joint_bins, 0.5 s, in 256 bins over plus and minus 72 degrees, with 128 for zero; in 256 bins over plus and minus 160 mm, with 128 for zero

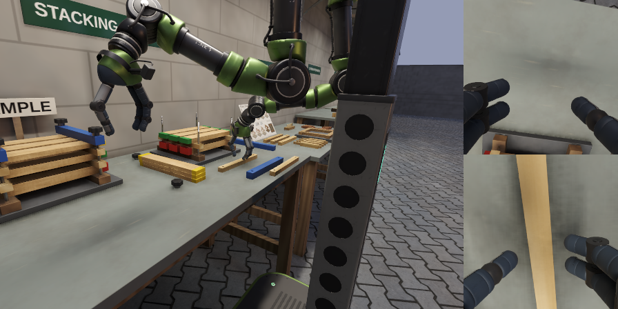R joints -24 -19 98 -24 -44 -142, 371 -124 45, 0 0 -100, -100 3 0, 43, tips 0 -30 145, 12 30 146, -12 30 146. L joints 40 -11 128 -31 -90 -133, 295 476 257, 0 0 -100, -8 100 0, 57, tips 0 37 145, 12 -37 147, -12 -36 147. Torso joints 816. Base. Camera -194 780 354, 54 -80 -28, -82 -57 4

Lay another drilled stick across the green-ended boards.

128 130 120 125 134 133 59 128 134 128 128 122 128 128 122 128 128 128 128 128 128 128 114 128 128 128 128 128 128 128 128 128 128 128 128 128
